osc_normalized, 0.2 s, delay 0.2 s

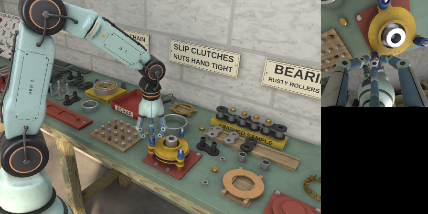R 335 -162 115, 0 0 -100, -78 -63 0, 27, tips 0 -22 147, 19 11 147, -19 11 146. Base. Camera -337 -685 707, 71 51 -49, 59 -81 0

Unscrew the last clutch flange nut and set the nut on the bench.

[0.002, 0.000, -0.003, 0.000, 0.000, -0.156, 0.66, 0.000, 0.018, 0.002, -0.015, -0.009, 0.000, 0.012, -0.009, 0.000, 0.000, 0.000, 0.000]
